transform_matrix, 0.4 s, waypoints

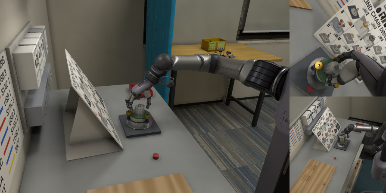R 401 -450 86, 0 0 -100, 95 -31 0, 55, tips 12 5 104, 20 73 105, 5 73 105, -8 34 55. Base. Camera 872 263 546, -51 -74 -43, -83 56 4
matrix: 0.310 0.951 -0.002 0.401 0.951 -0.310 0.000 -0.450 -0.001 -0.002 -1.000 0.086; gripper: 0.055; thumb: 0.012 0.005 0.104; index: 0.020 0.073 0.105; middle: 0.005 0.073 0.105; ring: -0.008 0.034 0.055
base: 0.000 0.000 0.000

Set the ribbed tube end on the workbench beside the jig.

matrix: 0.310 0.951 -0.001 0.402 0.951 -0.310 0.000 -0.449 0.000 -0.001 -1.000 0.081; gripper: 0.050; thumb: 0.012 0.010 0.104; index: 0.020 0.069 0.105; middle: 0.005 0.069 0.105
